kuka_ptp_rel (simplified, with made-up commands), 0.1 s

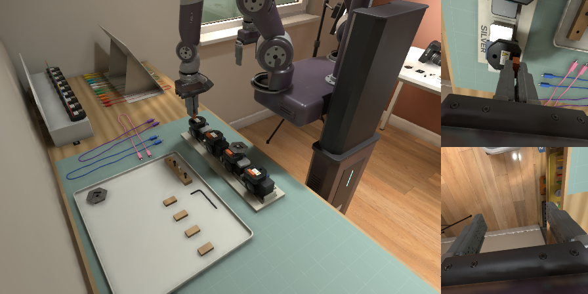R joints -39 15 23 101 0 41 39, 348 44 220, 0 0 -100, 0 100 0, 94. L joints 49 26 7 138 2 9 -50, 234 388 140, 0 0 -100, -1 100 0, 9. Torso joints 766. Base. Camera -533 795 657, 65 -45 -62, -57 -82 0

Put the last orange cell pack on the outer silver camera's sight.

R: PTP_REL {A1 0.06, A2 -0.08, A3 0.04, A4 0.08, A5 0.03, A6 -0.06, A7 -0.08}
L: PTP_REL {A1 -0.13, A2 0.12, A3 0.18, A4 0.10, A5 0.19, A6 -0.42, A7 -0.07}
L: GRIP(0.0)
